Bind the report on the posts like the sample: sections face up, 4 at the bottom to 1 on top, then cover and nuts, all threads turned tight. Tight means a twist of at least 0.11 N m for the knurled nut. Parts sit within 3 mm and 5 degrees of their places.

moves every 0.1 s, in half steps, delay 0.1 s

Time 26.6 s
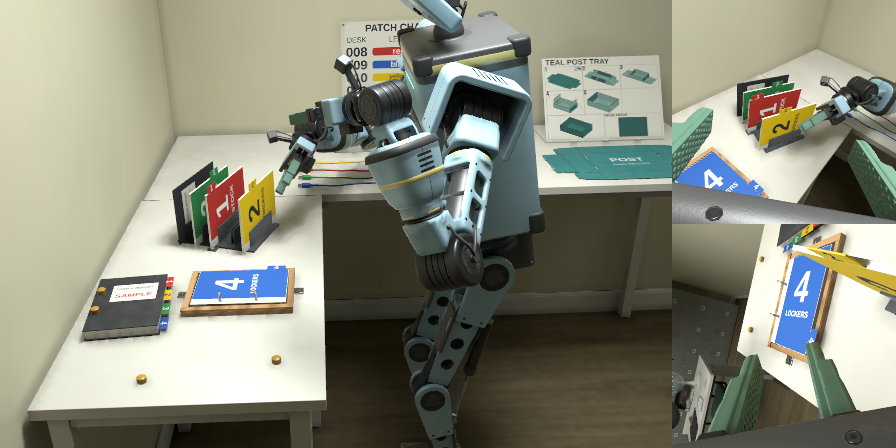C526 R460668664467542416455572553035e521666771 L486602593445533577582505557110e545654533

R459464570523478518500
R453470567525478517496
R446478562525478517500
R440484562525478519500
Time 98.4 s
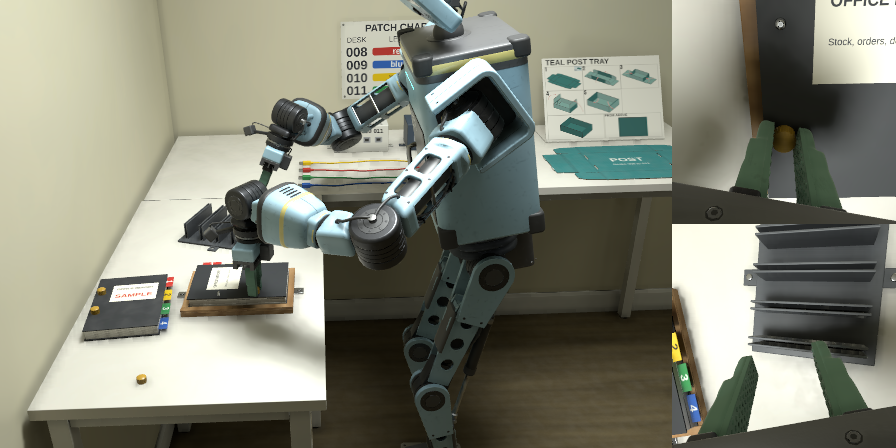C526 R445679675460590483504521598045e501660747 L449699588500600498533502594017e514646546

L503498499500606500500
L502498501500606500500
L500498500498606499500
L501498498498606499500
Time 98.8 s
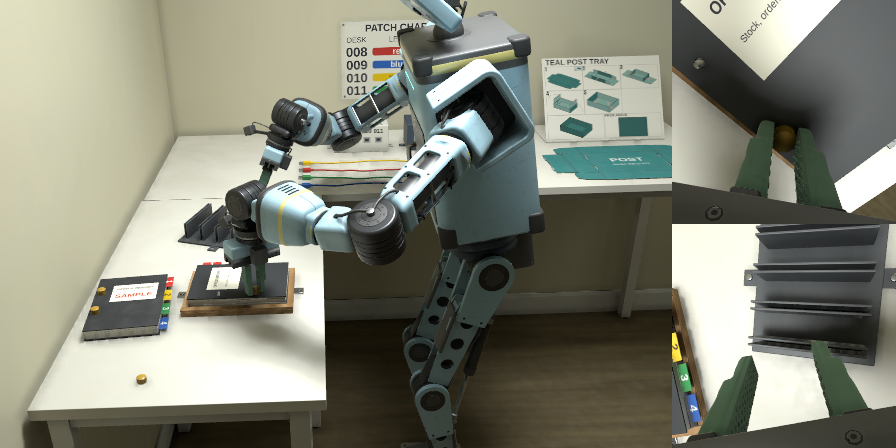C526 R445679675460590483504521598045e501660747 L449699588499600498590501544017e513643545

L501498498500606500500
L500498500500606500500
L500498500500604500500
L500498500500606500500
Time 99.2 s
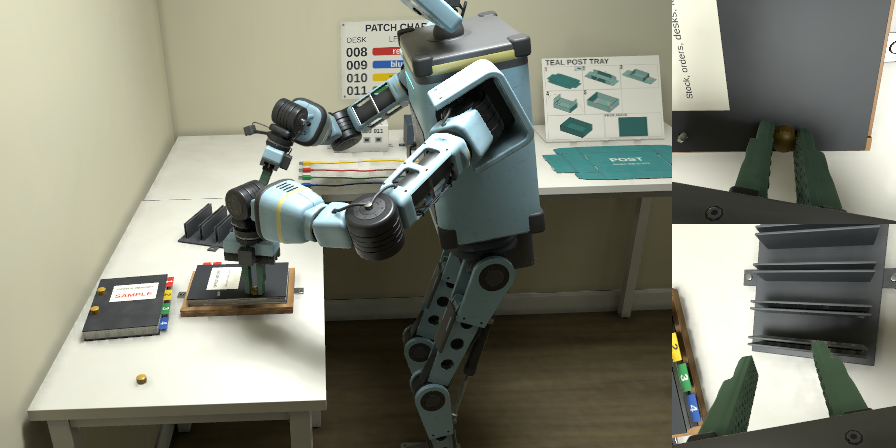C526 R445679675460590483504521598045e501660747 L449699587500600498595500468017e513640544

L500498500500606500500
L500498500500606500500
L500498500500604500500
L500498500500606500500
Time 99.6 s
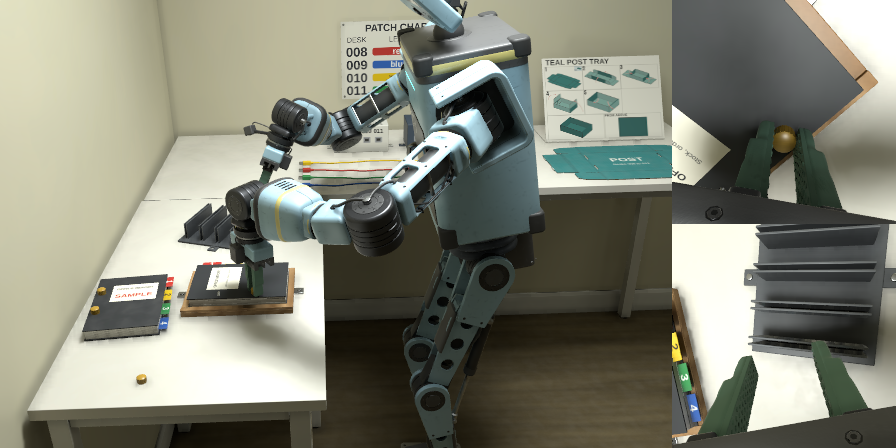C526 R445679675460590483504521598045e501660747 L449699587500600498545498410017e512637543

L499498502500606500500
L499498502500598500500
L499498502500562500500
L500498500500524500500
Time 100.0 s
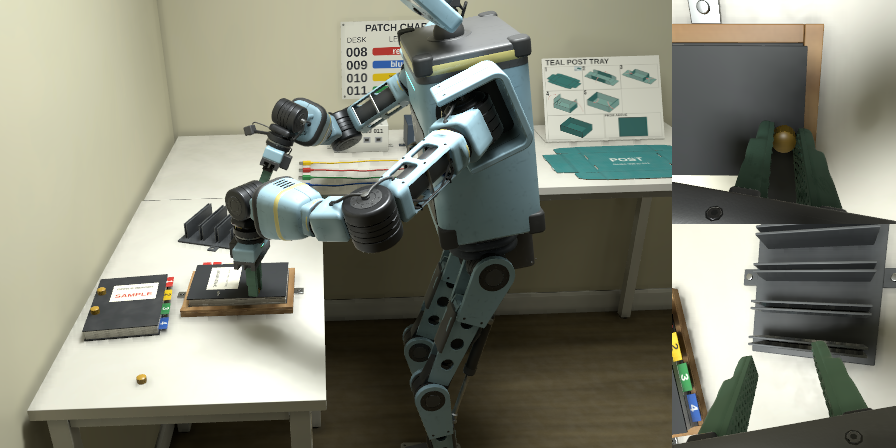C526 R445679675460590483504521598045e501660747 L449699587500600498471498404017e511635543

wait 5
L500496500
hold
hold
L502496501500456500510
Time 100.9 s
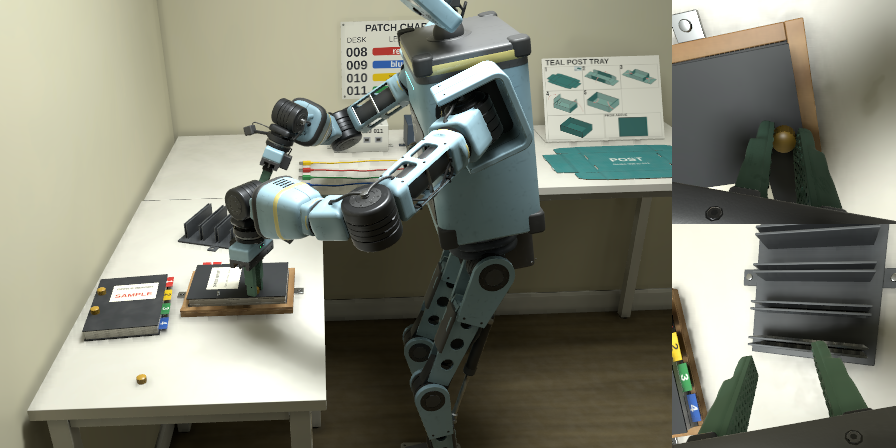C526 R445679675460590483504521598045e501660747 L449699587500600498461498408017e511635543

L502498501500412500500
L502500501500396500500
L500502500500394500500
L500500500500394500500
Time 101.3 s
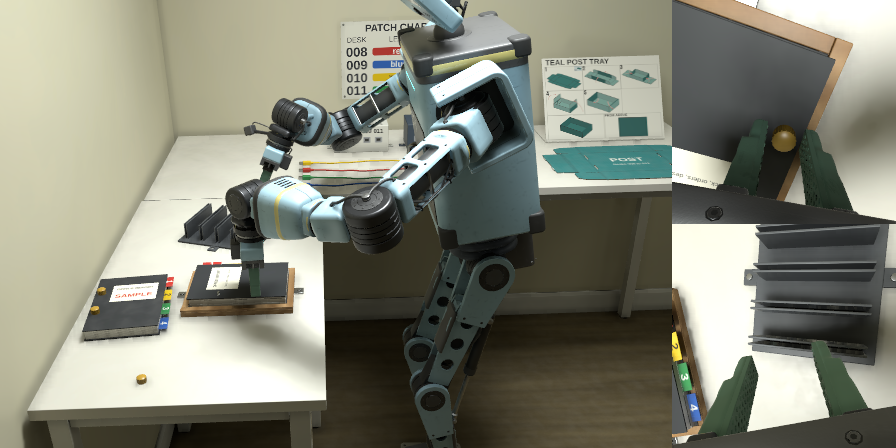C526 R445679675460590483504521598045e501660747 L449699587500600497520498402027e512636543

L500500500500394500500
L500500500500396500500
L500500500500396500500
L500500500500394500500
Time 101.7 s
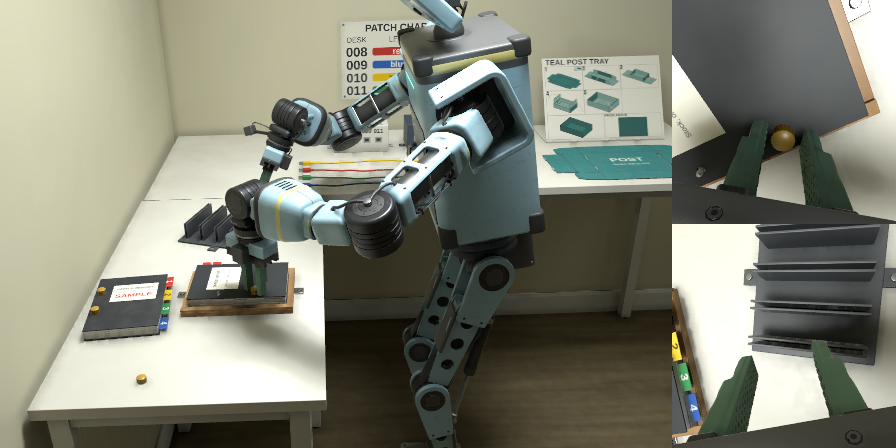C526 R445679675460590483504521598045e501660747 L449699587500600497583499445027e512638544

L500500500500392500500
L500502500500394500500
L500500500500396500500
L500500500500394500500
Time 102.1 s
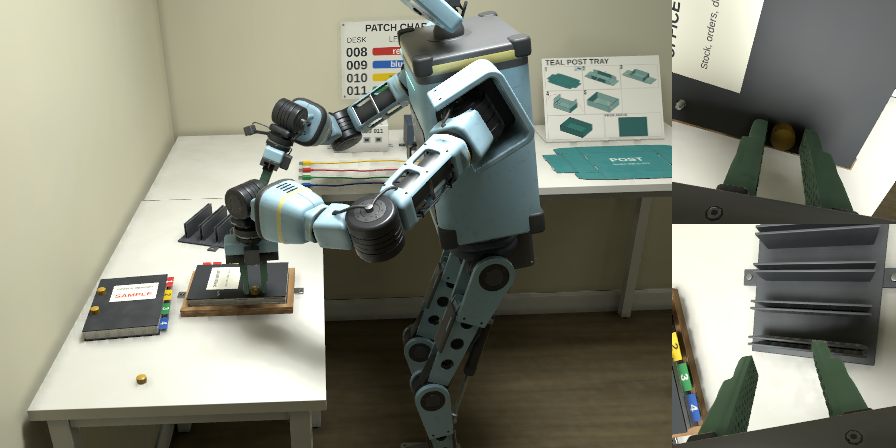C526 R445679675460590483504521598045e501660747 L449699588500600498598500520027e513641544

L498500499499394502500
L500500500500394500500
L501500498500394500500
L501500498500394500500
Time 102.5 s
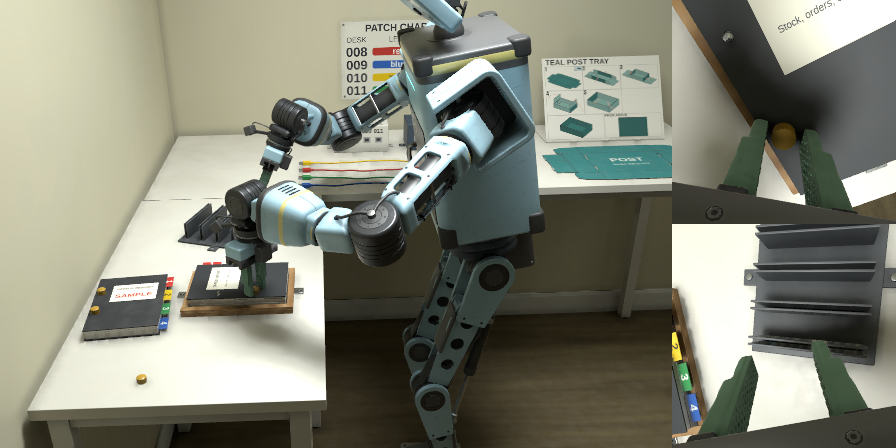C526 R445679675460590483504521598045e501660747 L449699587500600498555502583027e514644545

L500500500500394500500
L499500502500394500500
L500500500498394499500
L500500500498394499500e505524513
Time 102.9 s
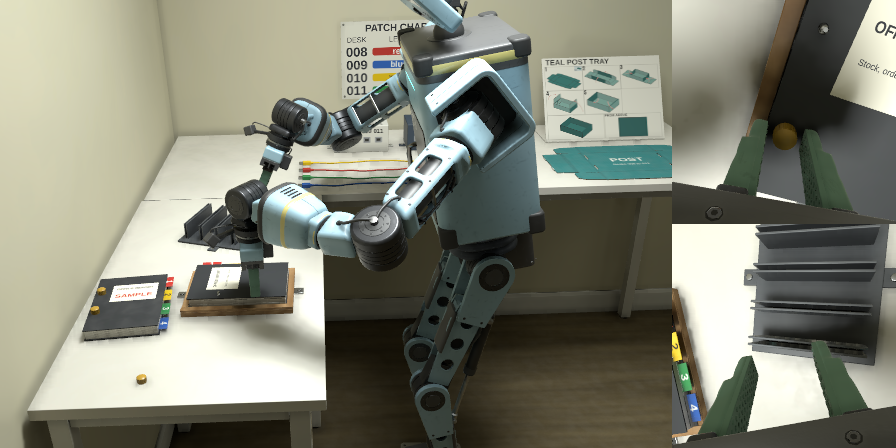C526 R445679675460590483504521598045e501660747 L449699588500600498480502598027e515647546

L498500499500394500500
L500500500500394500500
L501500498499402502472
L500502500500440500500
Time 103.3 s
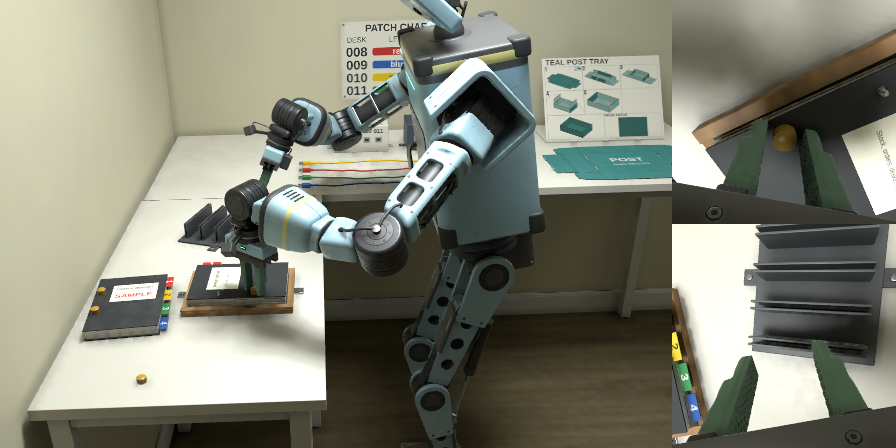C526 R445679675460590483504521598045e501660747 L449699587500600498417501555027e516652549

L500500500500486500500
L500500500500540500500
L500500500500584500500
L500500500500604500500
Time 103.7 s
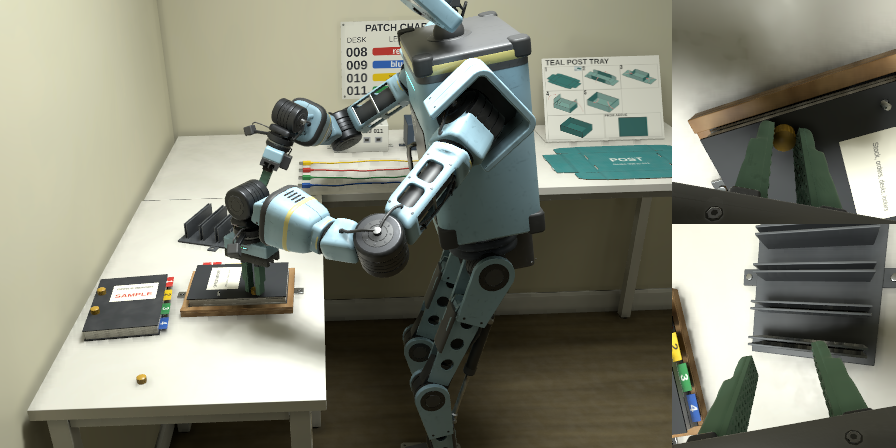C526 R445679675460590483504521598045e501660747 L449699588500600498419501558017e516653549

L500500500498606499500
L502500501498606499500
L502500501500606500500
L502500501501606498500
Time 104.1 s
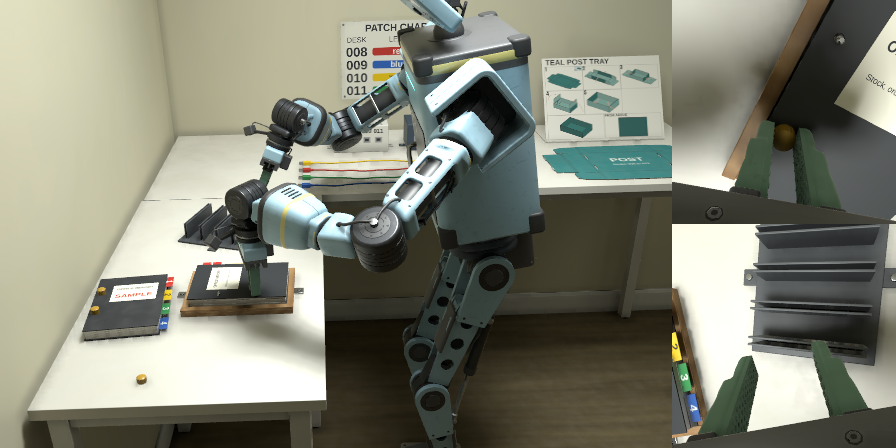C526 R445679675460590483504521598045e501660747 L449699588500600497484503599017e515648547

L503500499501606498500
L503500499500606500500
L503500499500606500500
L502500501500606500500
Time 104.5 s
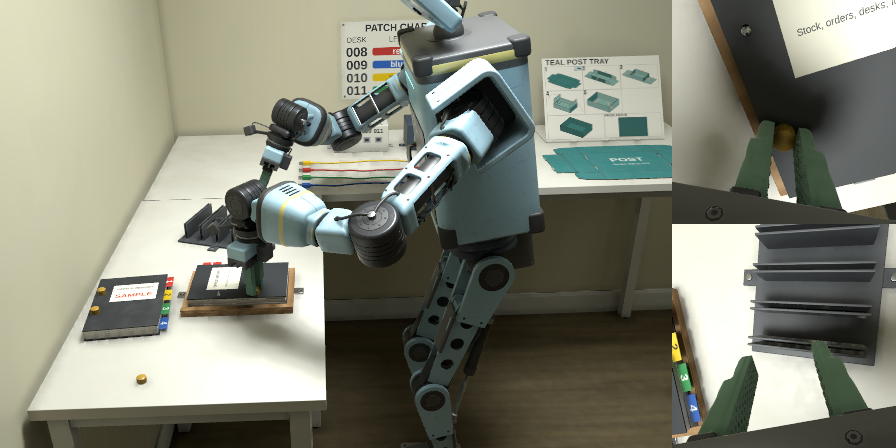C526 R445679675460590483504521598045e501660747 L449699588499600498558502581017e514645546

L502498501501606498500
L501498498501606498500
L501498498500604500500
L500498500500606500500
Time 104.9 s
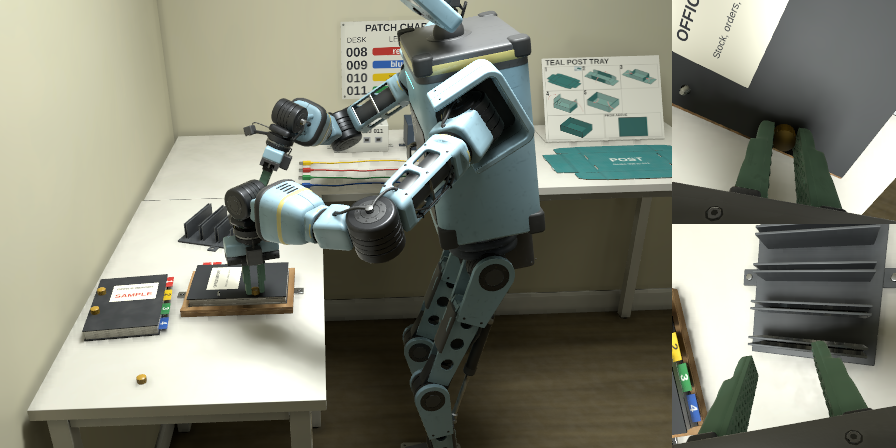C526 R445679675460590483504521598045e501660747 L449699588500600498599500517017e513642544

L500498500500606500500
L500498500500606500500
L500498500500606500500
L500498500500606500500
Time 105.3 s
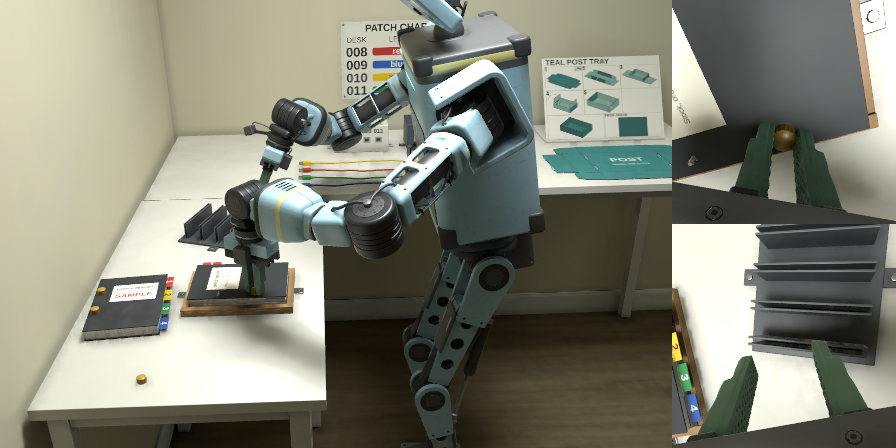C526 R445679675460590483504521598045e501660747 L449699587500600498582499442017e512639544

L500498500500606500500
L500498500500606500500
L500498500500606500500
L500498500500606500500
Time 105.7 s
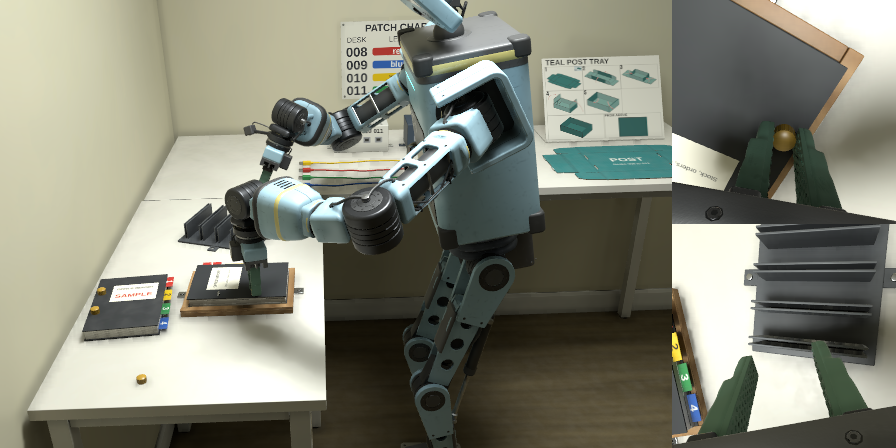C526 R445679675460590483504521598045e501660747 L449699587500600497517497401017e512637543

L499498502500598500500
L499498502500562500500
hold
L500498500500504500500
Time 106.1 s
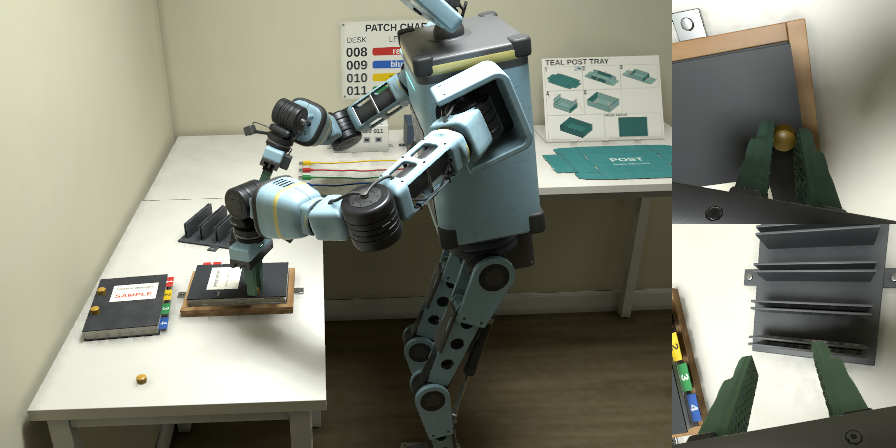C526 R445679675460590483504521598045e501660747 L449699587500600497461497408017e511635543

hold
hold
L500498500500456500510
L500498500500412500500
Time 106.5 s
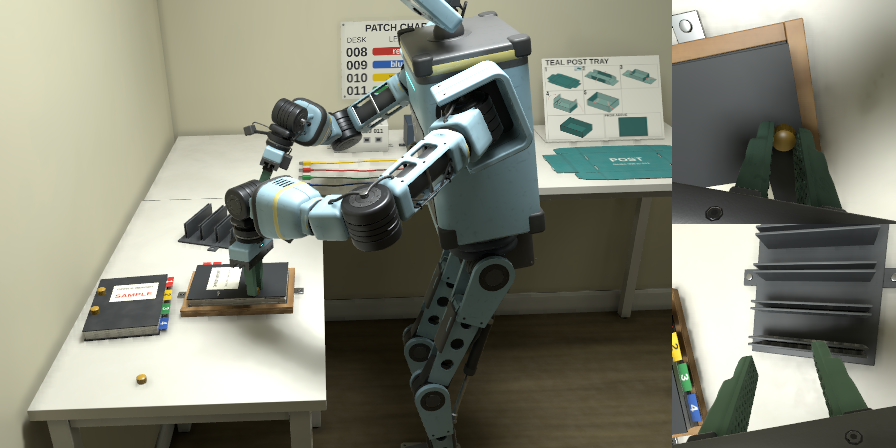C526 R445679675460590483504521598045e501660747 L449699587500600497464497407017e511635543

L502500501500396500500
L502502501500394500500
L500502500500394500500
L500500500500394500500
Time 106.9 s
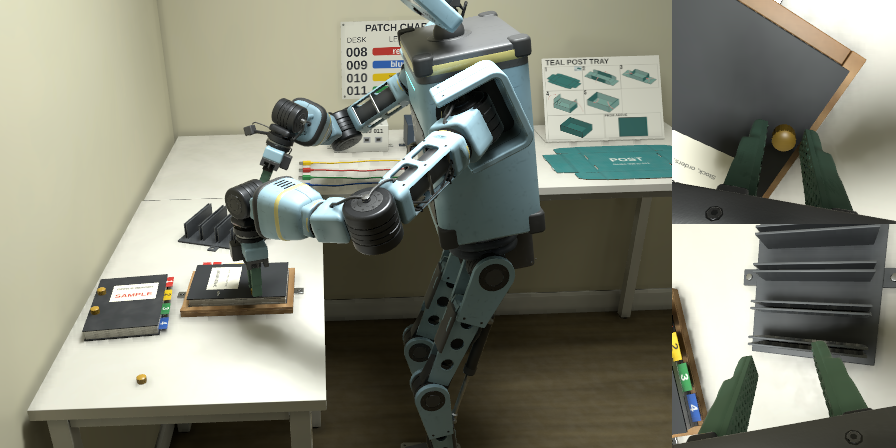C526 R445679675460590483504521598045e501660747 L449699588500600498539498408027e512637543

L500500500500394500500
L500500500500394500500
L500500500500396500500
L500500500500396500500
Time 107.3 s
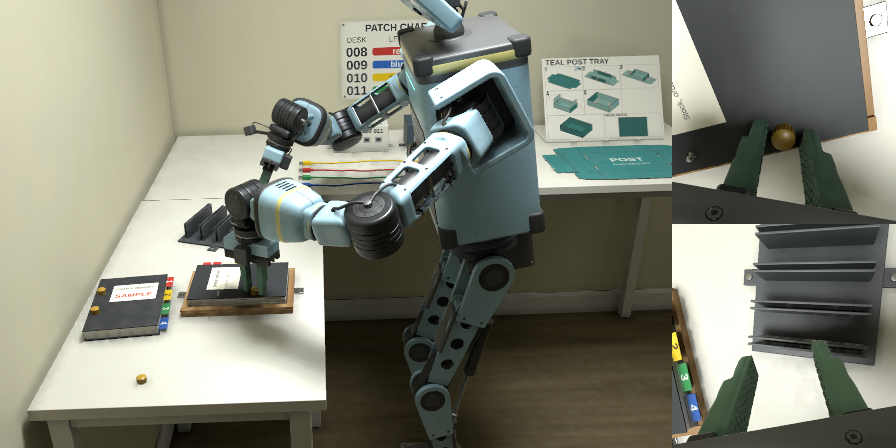C526 R445679675460590483504521598045e501660747 L449699587500600498593499463027e512639544

L500500500500394500500
L500500500500394500500
L500500500498394499500
L500500500498394499500
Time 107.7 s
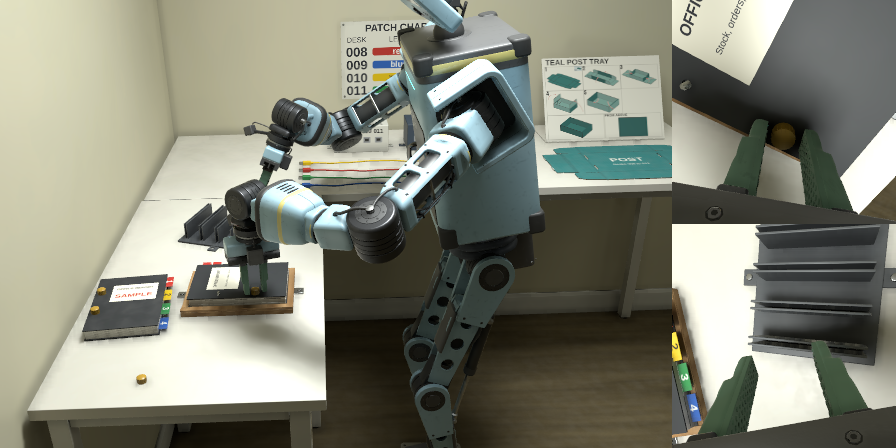C526 R445679675460590483504521598045e501660747 L449699588500600498592501539027e513642544

L500500500499394502500
L501500498499394502500
L500500500500394500500
L500500500500394500500
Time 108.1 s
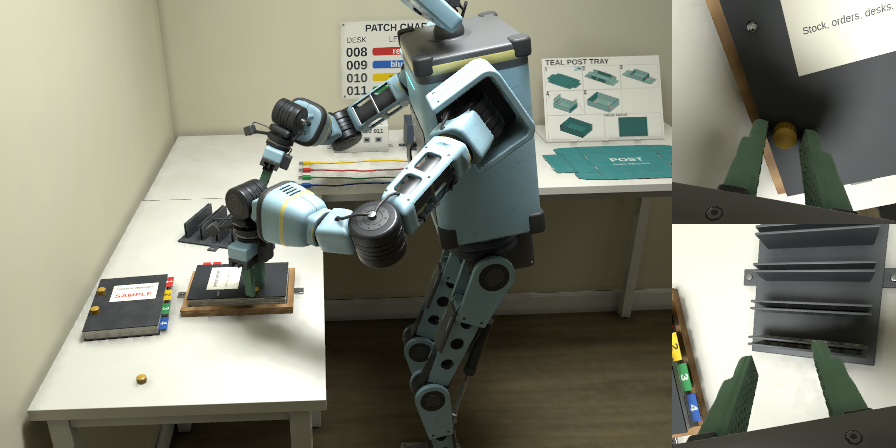C526 R445679675460590483504521598045e501660747 L449699587500600498538502593027e514645545

L498500499500394500500
L500500500500394500500
L500500500500394500500
L500500500500394500500
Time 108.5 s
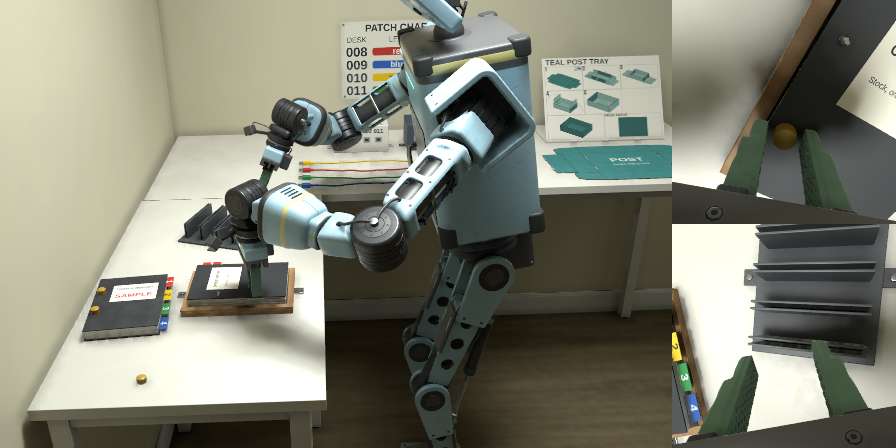C526 R445679675460590483504521598045e501660747 L449699587500600498461502592027e515648547

L500500500500396500500e505524513
L501502498498402499473
L500502500500438500500
L498500499500486500500
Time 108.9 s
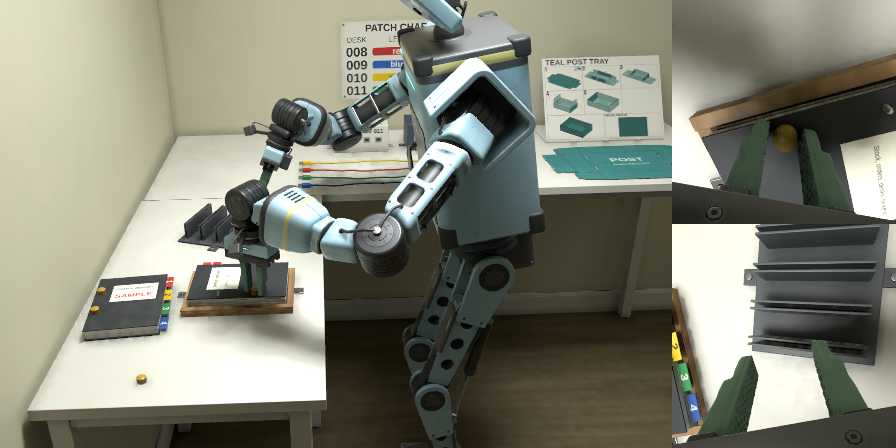C526 R445679675460590483504521598045e501660747 L449699588500600498410501543018e516653549

L500500500500542500500
L500500500500586500500
L500500500500606500500
L502498501500608500500
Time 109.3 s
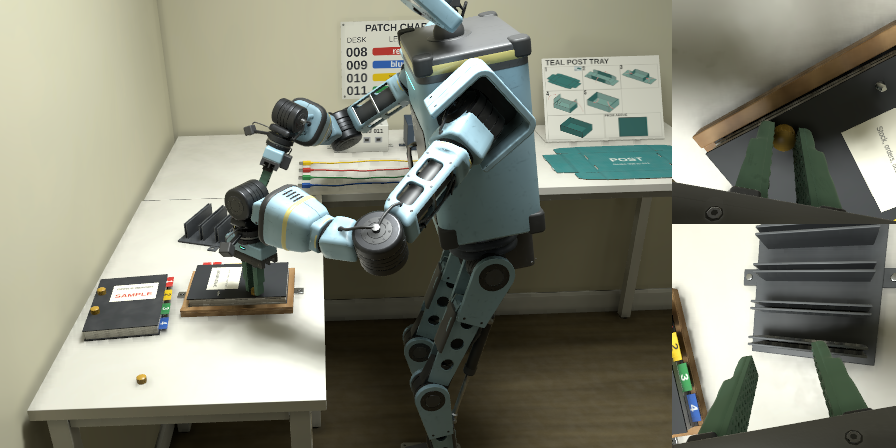C526 R445679675460590483504521598045e501660747 L449699588500600498432502574017e515651549

L503498499500608500500
L503498499500608500500
L503498499500608500500
L503498499500608500500
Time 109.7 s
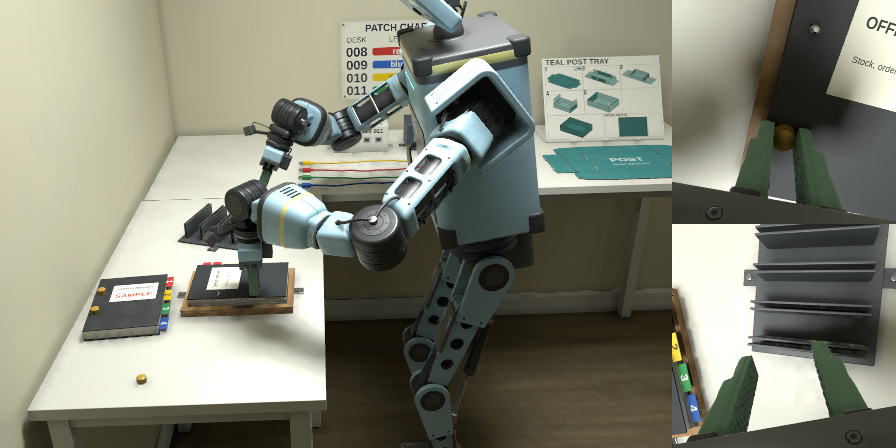C526 R445679675460590483504521598045e501660747 L449699588500600498506502600017e514647546

L503498499500608500500
L503498499498608499500
L503498499498608499500
L503498499500608500500
